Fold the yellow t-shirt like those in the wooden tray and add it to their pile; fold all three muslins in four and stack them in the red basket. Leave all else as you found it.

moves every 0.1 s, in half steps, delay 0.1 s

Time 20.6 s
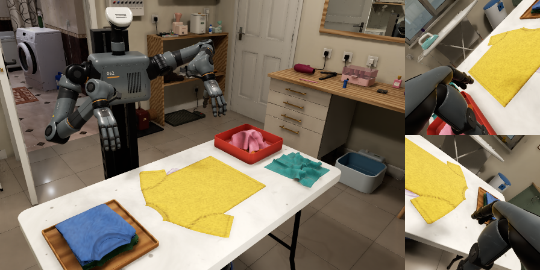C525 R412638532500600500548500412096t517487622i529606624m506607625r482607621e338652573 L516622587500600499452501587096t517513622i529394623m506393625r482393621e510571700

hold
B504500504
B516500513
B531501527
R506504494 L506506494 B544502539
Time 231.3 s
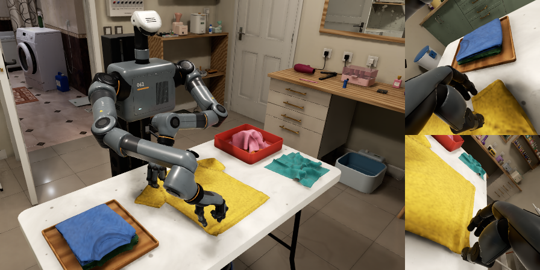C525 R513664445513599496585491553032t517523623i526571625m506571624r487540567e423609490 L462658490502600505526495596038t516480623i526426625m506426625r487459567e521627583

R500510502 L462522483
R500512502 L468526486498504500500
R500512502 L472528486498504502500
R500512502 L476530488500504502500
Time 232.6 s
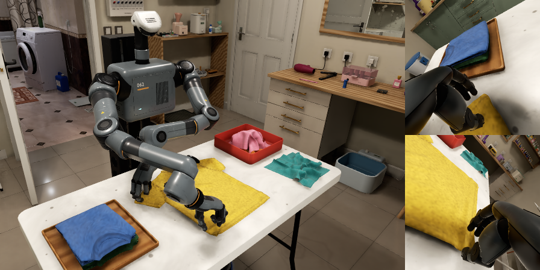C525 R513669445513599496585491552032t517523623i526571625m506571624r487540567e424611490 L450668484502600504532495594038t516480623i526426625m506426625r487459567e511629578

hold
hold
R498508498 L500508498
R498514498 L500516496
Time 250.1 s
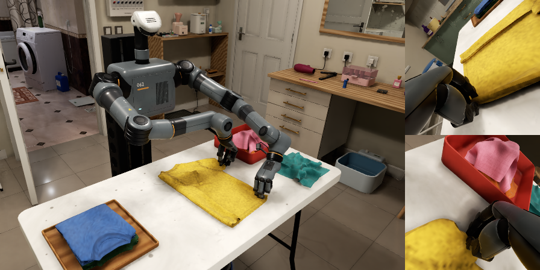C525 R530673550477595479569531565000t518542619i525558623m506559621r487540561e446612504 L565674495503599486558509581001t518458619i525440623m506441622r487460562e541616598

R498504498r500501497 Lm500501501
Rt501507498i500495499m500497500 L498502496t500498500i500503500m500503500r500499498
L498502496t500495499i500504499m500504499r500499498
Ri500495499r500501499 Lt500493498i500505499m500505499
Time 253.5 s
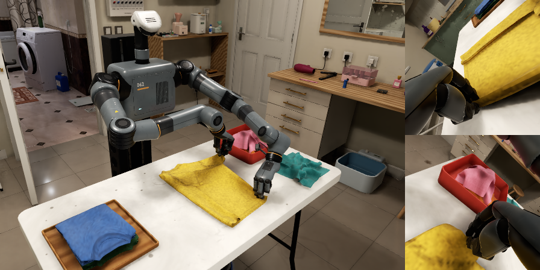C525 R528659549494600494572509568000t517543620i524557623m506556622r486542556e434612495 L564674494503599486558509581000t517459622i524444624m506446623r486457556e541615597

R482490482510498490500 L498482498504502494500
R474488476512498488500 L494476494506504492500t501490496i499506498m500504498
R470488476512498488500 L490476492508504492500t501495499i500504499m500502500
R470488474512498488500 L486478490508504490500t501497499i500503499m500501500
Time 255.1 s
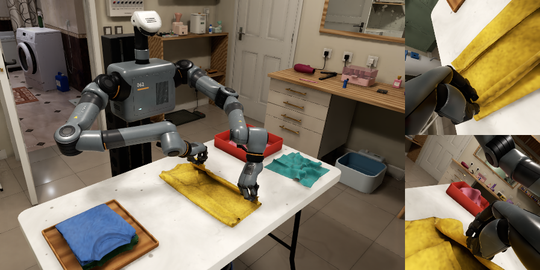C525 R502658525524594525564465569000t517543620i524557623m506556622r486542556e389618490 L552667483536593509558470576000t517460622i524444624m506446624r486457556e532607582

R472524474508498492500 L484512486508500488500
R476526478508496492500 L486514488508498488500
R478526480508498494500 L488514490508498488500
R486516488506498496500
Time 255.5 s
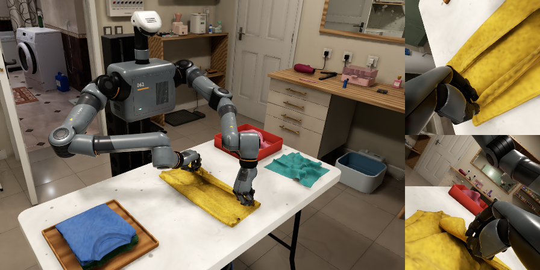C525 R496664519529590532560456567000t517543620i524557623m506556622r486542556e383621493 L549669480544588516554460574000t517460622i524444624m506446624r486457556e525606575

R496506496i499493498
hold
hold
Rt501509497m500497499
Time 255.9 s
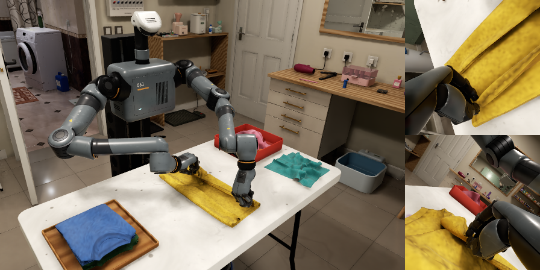C525 R495665518530589534559455567000t517543620i524557624m506556622r486542556e382623495 L549670480546587517553458573000t517460622i524444624m506446624r486457556e522605573

hold
hold
Rm500496499 L500500500
R496504498i499492498
R490512492 L496502498
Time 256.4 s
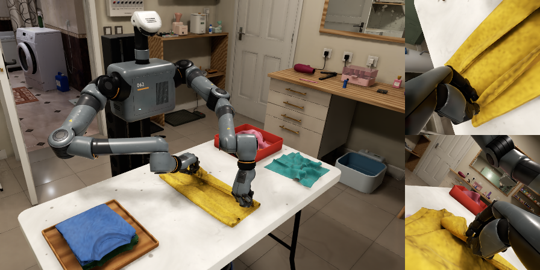C525 R495665518530589534559455567000t517544621i524557624m506556622r486542556e382623494 L549670480546587517553458573000t517460622i524444624m506446624r486457556e522605573

R486516490502498498500t502510496 L496504496502500498500
R486514490m500496498 L496504496
R488510492500498500500t501507498i500494498m500497499 L496502496500500500500t500496499r500501501
R492504494496498504500t501505499i500495498m500498499 L496500498496502504500t500499500i500501500m500499500r500502504
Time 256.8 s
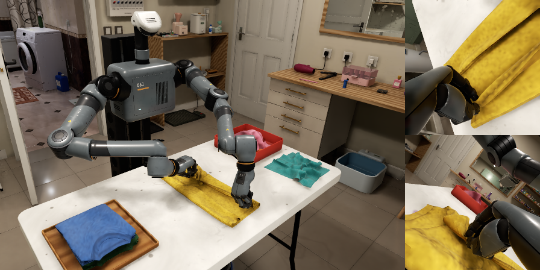C525 R493668516531589535558454567000t517543621i524556624m506555623r486542556e380624495 L548671479546587518553457573000t517460622i524444624m506446624r486457556e520605571

R496502498494500506500t501504499i500496498m500499499r500500501 L498500500492502508500t500505501i500497500m500496501r500501507
R498500498492500506500t500498500i500499499m500501500r500499504 L500500500492502510500t500506501i500496500m500495501r500502509
R498500498492500506500t500490502i500504500m500506501r500499505 L498500498492502510500t500509501i501494500m500493500
R496500498492500506500t500488503i501506501m500507502r500497507 L496500498492504508500t500506501r500501504
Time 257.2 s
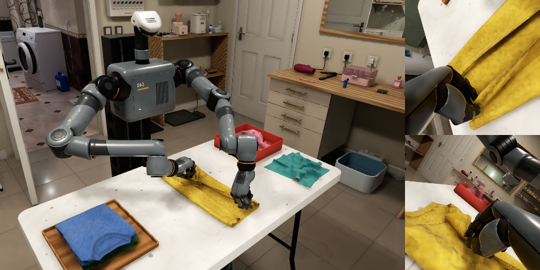C525 R491669515528591531559458569000t517543621i524557624m506556623r487542558e380623495 L547671478542590514556462574004t517463623i524442624m506443624r487459563e523606573

R496500500494500506500t500489502i501507501m500507501r500498507 L498500498492504508500t500505500i500495500m500495500
R498498500494500506500t500492501i501506501m500505501r500499505 L498500498492502508500
R498498498492500506500t500495500i500504500m500504500 L496500498492502510500t500504500i500496501m500496501
R496500498492500506500t500495500i500504500m500504500r500501501 L496500498492502510500e514498510
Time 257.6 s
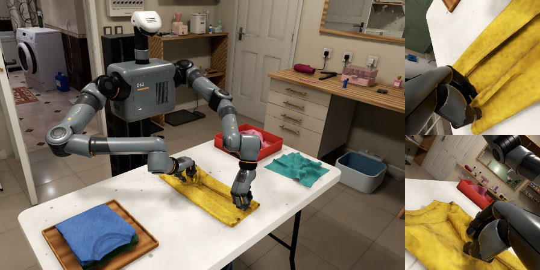C525 R491669515524593527561464571017t517530624i525564625m506564624r487539566e380621494 L546671477537593507559470575017t517470623i525436624m506436624r487460567e525608576

R494500498494500506500m500503500 L496500496492502508500i500498500m500498500
R492500494494500506500i500502500 L494500494494502506500
R488500492492500506500m500501500 L492500494496502506500
R486500492492500508500e494480494 L490500492496502506500
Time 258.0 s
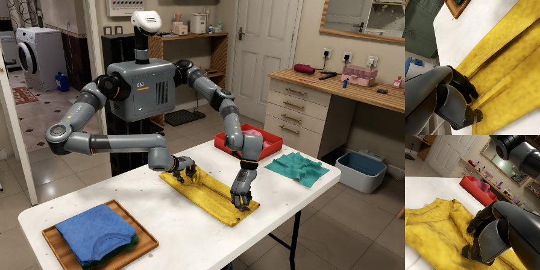C525 R489669514519596522562471573026t517526624i525568625m506567625r487540567e380618493 L545671476532595502562478575022t517472624i525434624m506434625r487460567e527608577

R484500490494500508500e494480494 L490500490494502508500
R482500490494500506500 L490500490494502508500
R484500492494500506500 L490500492496502506500
R486500494492500506500 L492500494496502506500
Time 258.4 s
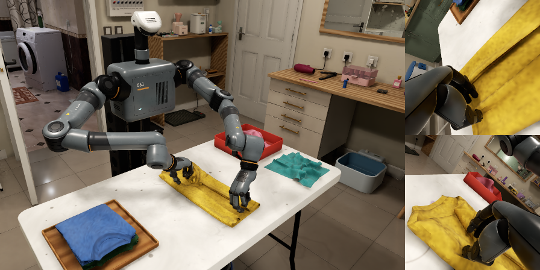C525 R486669512514598517564478574026t517526624i525568625m506568625r487540567e379615492 L543671474527596497564484575023t517473624i525433624m506434624r487460567e526608577

R488492496492500506500t500498500i500502500m500502500 L492492496494500506500t500501500i500499500m500499500
R490482498494500506500 L492480500494494508500
R492470500494500506500t500497500i500503500m500503500 L492466504494488510500t500502500m500498500
R492458504492500506500 L490454508494488512500m500499500
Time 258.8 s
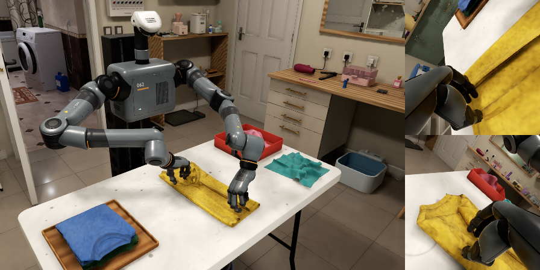C525 R483667510510599511565485575029t517524624i526569625m506569625r487540567e377611491 L541669473522597494564490576024t517473624i525433624m506433624r487460567e528609578

R494454510492500506500t500497500i500503500m500503500 L492448516494486512500t500502500i500499500m500498500
R498456518494500506500 L498444528494482512500m500499500
R502460530494500508500t500496500i500504500m500504500 L505444542494480512500t500502500i500498500m500498500
R507460542492498508500 L513442556494480512500
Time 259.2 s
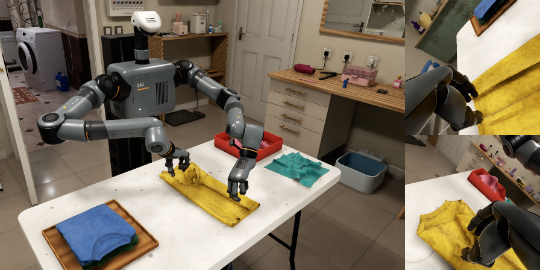C525 R482658512506600506565491575035t517521624i526572625m506572625r487540567e377606490 L539659476515599491555499583027t517475624i525432624m506431624r487460567e536609587

R509468538m500502500 L515454550496484510500
R506484520498500502500 L508478526498492504500
hold
hold
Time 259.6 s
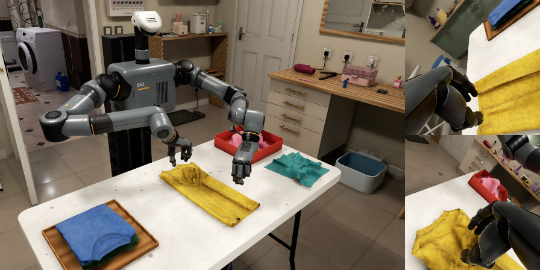C525 R483652519502600502565497576040t517519624i526575625m506575625r487540567e380604489 L541649486510599489546506589030t517476624i526430624m506430625r487460567e544610600

hold
hold
L502500502
L504500500
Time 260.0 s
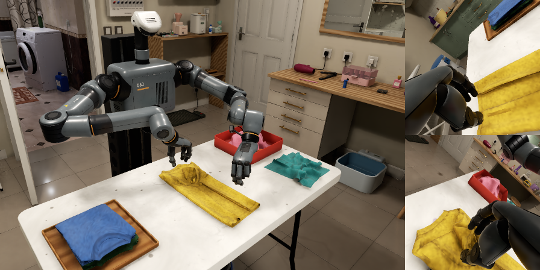C525 R483652519502600502565497576040t517519624i526575625m506575625r487540567e380605489 L541649485510599489546505589030t517476624i526430624m506430625r487460567e544610599

R500500500
hold
hold
hold
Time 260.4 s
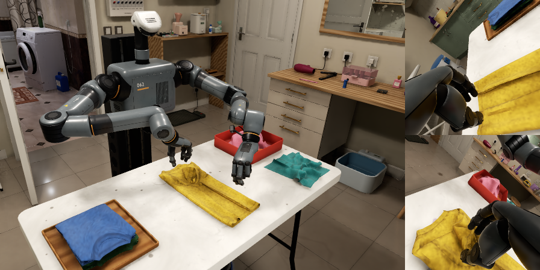C525 R483652519502600502565497576040t517519624i526575625m506575625r487540567e380605489 L542650485510599489546505589030t517476624i526430624m506430625r487460567e544610599

R528502518494512508500
R555504533486522516500
R563508539482526520500 L502500502
R555512535482528520500
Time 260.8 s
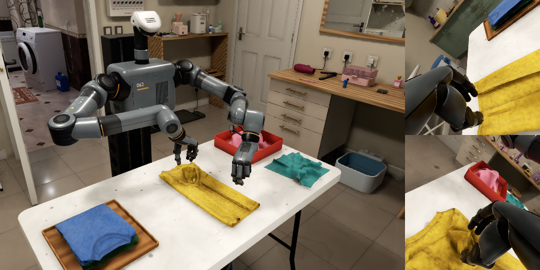C525 R490653523494600496573507569040t517519624i526575625m506575625r487540567e388606487 L541649485510599489546505589030t517476624i526430624m506430625r487460567e544610599

R542514529484528518500
R530516520484528518500
R520522514486524516500
R514530510488520516500
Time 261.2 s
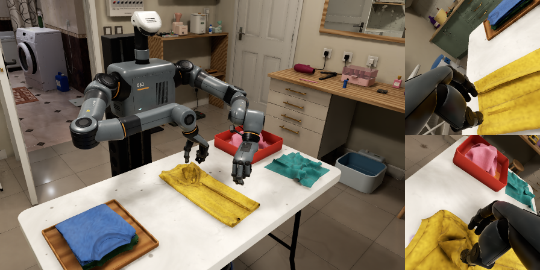C525 R498656528478597487583525550040t517519624i526575625m506575625r487540567e405609486 L542649485510599489546505589030t517476624i526430624m506430625r487460567e544610600

R508536508490518516500e540506507
R504536504492518514500e532504506
R500532502496512508500
R496530502
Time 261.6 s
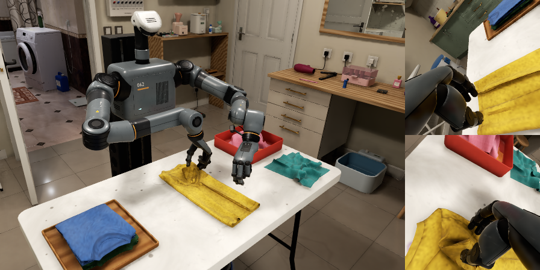C525 R499663529466593485585537537040t517519624i526575625m506575625r487540567e413610488 L542649485510599489546505589030t517476624i526430624m506430625r487460567e544609600

R496524500500500500500
R496516500t500502500i500497500m500497500
R496508500t501508499i500496499m500497499r500500499
R496502500t501515498i499493499m500494499r500500497
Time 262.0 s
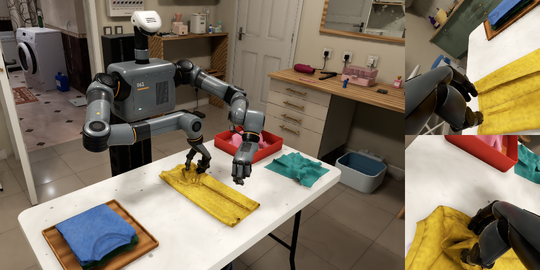C525 R498668529465593485585538537038t517519624i526574625m506574625r487540567e413612488 L542649485510599489546505589030t517476624i526430624m506430625r487460567e544610600

R496500498t501520495i499491498m500492497
Ri499492499m500492498r500500497
R498500500t501511497i499493499m500493499r500500497
R496500500i500495499r500500497
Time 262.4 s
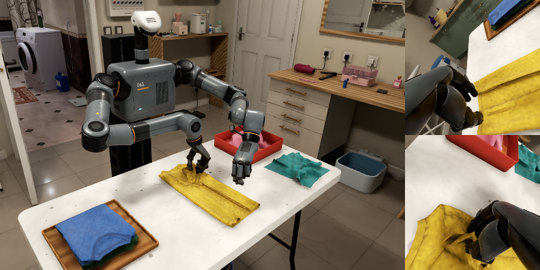C525 R497668529466593485585537537010t518539619i525564623m506565622r487540563e412612488 L542649485510599489546505589030t517476624i526430624m506430625r487460567e544610600

Rt500504500i500496500m500496500r500500497
R498498498t500504499i500496499m500496499r500500497
R498498498i500496499m500496499
R498500500t500504499i500495499m500496499r500501497
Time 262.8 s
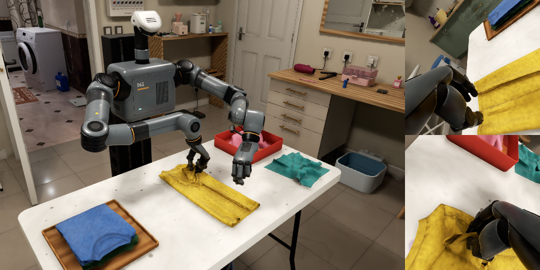C525 R497668529466593485585537537000t518544619i525560623m506560622r487541560e412612488 L542649485510599489546505589030t517476624i526430624m506430625r487460567e544610600

Rm500497500
R498500500
Rt501505499i500495499m500498500r500501499
Rt501506499m500497500
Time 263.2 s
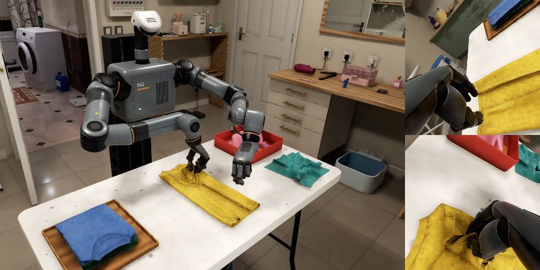C525 R497668528466593485585538537000t518544619i525559623m506557622r487541557e412612488 L542649485510599489546505589030t517476624i526430624m506430625r487460567e544609600

Ri500494498r500501499
R498500500t501507498i499493498m500496499
hold
Rt501508497i499492498
Rm500496499
hold
Rt501509497
Rm500496498
Ri499492498
Rt501510496i499491497m500495498
hold
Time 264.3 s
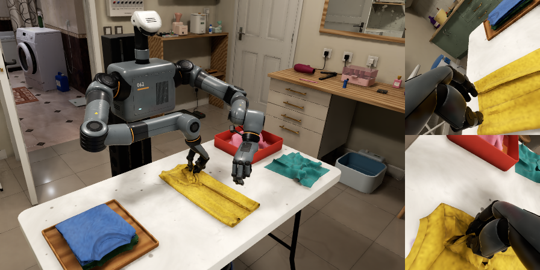C525 R496668528466593485585538537000t517544621i525558624m506556623r486543556e411612488 L542649485510599489546505589030t517476624i526430624m506430625r487460567e544609600

hold
Rm500495498
R498500500
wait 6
R492484496504496492500
R484468494508492482500
R480470492510492478500
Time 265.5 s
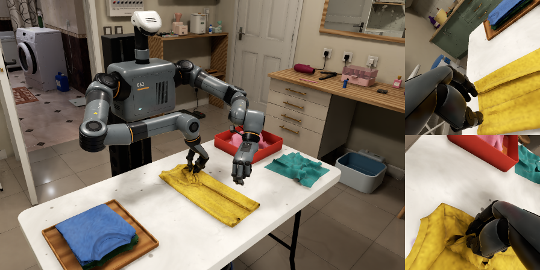C525 R496667528468594486585535538000t517544621i524558624m506555623r486543556e409612488 L542650485510599489546505589030t517476624i526430624m506430625r487460567e544610600

R478478492510490480500
R478488490510488480500
R478496488510486480500
R476500488512486482500
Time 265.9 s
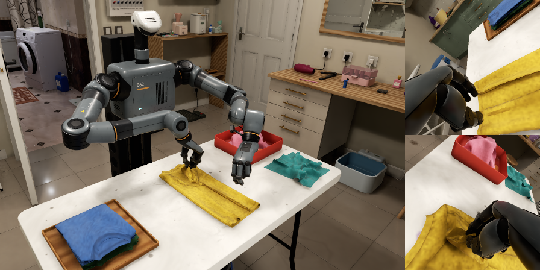C525 R492662526484598491586519547000t517544621i524558624m506555623r486543556e395610487 L542649485510599489546505589030t517476624i526430624m506430625r487460567e544610600

R474500488512486482500
R476500488512484482500
R476500488512484482500
R476504488514484482500 L500500500
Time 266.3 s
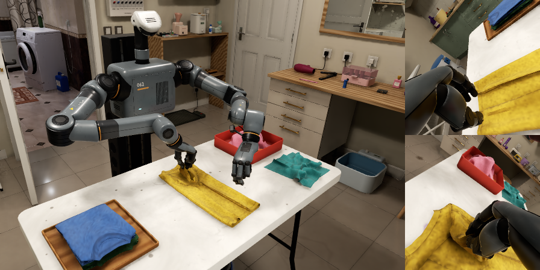C525 R487662524498600498582502557000t517544621i524558624m506555623r486543556e383607488 L542649485510599489546505589030t517476624i526430624m506430625r487460567e544610600

R476510488516486482500
R476514486518486482500
R478520486518484482500
R478524486516484482500
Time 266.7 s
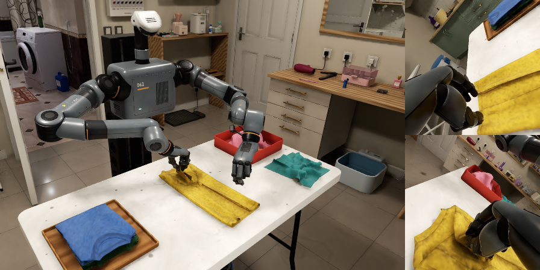C525 R482664522512599510574485566000t517544621i524558624m506555623r486543556e373605491 L542649485510599489546505589030t517476624i526430624m506430625r487460567e544610600

R480524490516486484500
R488516494510492490500
hold
R500500500500498500500
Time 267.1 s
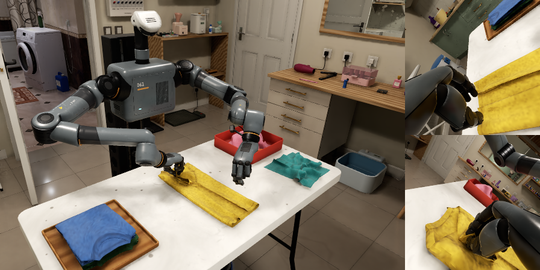C525 R479668520521595522565469569000t517544621i524558624m506555623r486543556e369609494 L542649485510599489546505589030t517476624i526430624m506430625r487460567e544610600

hold
hold
R498500500498500502500t501509497m500496498
R498502500496500504500t501507498i499493498m500497499
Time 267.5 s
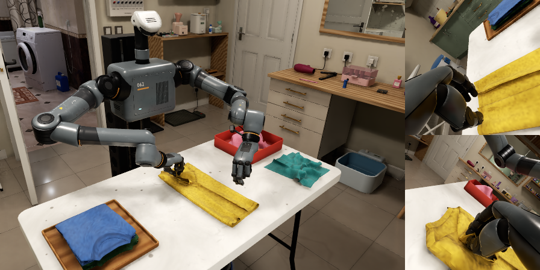C525 R479668520521595522564469570000t517544621i524558624m506555623r486543556e370609494 L542649485510599489546505589030t517476624i526430624m506430625r487460567e544610600

R498502500496500504500t501503499i500495498m500499499r500499502
R498500498496498504500t500495501i500500499m500502500r500499505
R496500498496498504500t499488502i500504500m500506501r500498509
R496500498496500504500t499490502i500503500r500499508
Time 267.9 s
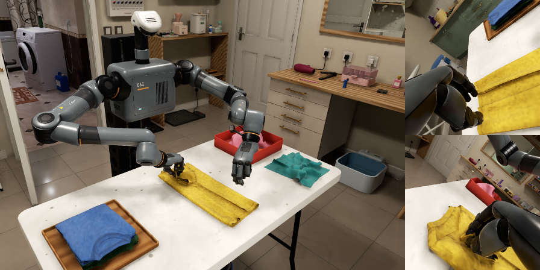C525 R478669519518596520565473571000t517543622i524558624m506556623r487542558e370608493 L542649485510599489546505589030t517476624i526430624m506430625r487460567e544610600

R494500498496500504500t500489501i501507501m500508501
R494500496496498504500t500495501i500503501m500503501
R494502496496498504500t500494500i501506500m500505500r500500501
R494502496494500504500
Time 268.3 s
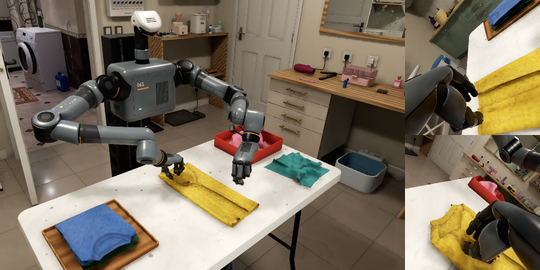C525 R477669519515597517565477572017t517530623i525564625m506564624r487541566e370607493 L542649485510599489546505589030t517476624i526430624m506430625r487460567e544610600

R492500496494500504500i500503500
R490500494494500506500
R486502492494500506500e498484498
R486502490492500506500e496480498
